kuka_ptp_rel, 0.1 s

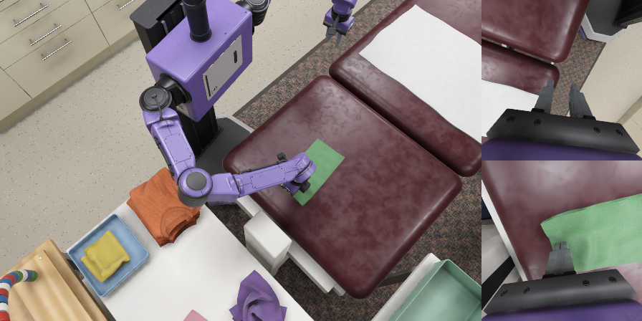R joints 90 34 75 92 -64 -89 92, 520 -122 783, 0 0 -100, 12 99 0, 1. L joints 76 106 115 132 61 118 -103, 328 407 942, 0 0 -100, -100 0 0, 32. Torso joints 671. Base. Camera 654 -547 2024, -26 30 -92, 80 60 -4

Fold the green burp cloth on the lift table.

R: PTP_REL {A1 0.25, A2 0.13, A3 0.00, A4 0.17, A5 0.22, A6 -0.18, A7 0.08}
R: GRIP(5.7)
